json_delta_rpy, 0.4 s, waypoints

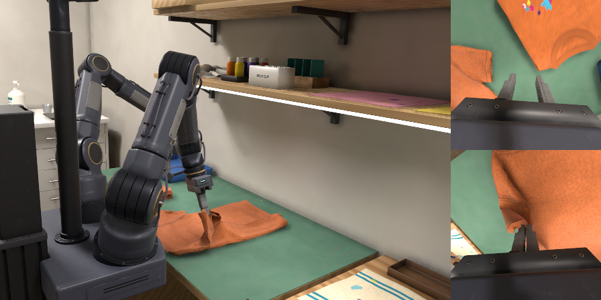R 381 -28 100, 12 -31 -95, 24 93 -27, 3. L 441 336 130, 0 0 -100, 58 81 0, 37. Base. Camera -308 -1040 615, 58 78 -24, 80 -59 4

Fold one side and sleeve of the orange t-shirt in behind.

{"right": {"position": {"x": 0.2, "y": 24.6, "z": -17.9}, "rotation": {"roll": -8.5, "pitch": 0.8, "yaw": -6.9}}, "left": {"position": {"x": -0.2, "y": -0.1, "z": 0.1}}, "base": {"forward": 0.1, "left": 0.0, "turn_left": 0.0}}
